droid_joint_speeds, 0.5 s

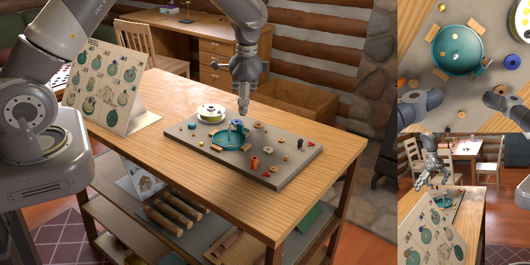R joints -6 38 11 90 -25 62 -57, 642 140 139, -1 -1 -100, 50 86 -1, 50, tips 0 -38 161, 30 125 157, 0 35 162, -30 125 157. Torso joints 812. Base. Camera 159 -704 629, 31 80 -51, 93 -38 -2

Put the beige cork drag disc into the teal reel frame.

[-0.28, 0.50, -0.29, -0.62, 0.18, 0.11, 1.13, 0.69, 0.000, 0.002, -0.001, 0.000, 0.000, 0.000, 0.000, 0.000, -0.002, 0.000, 0.000, -0.002, 0.000, 0.000, 0.000, 0.000]
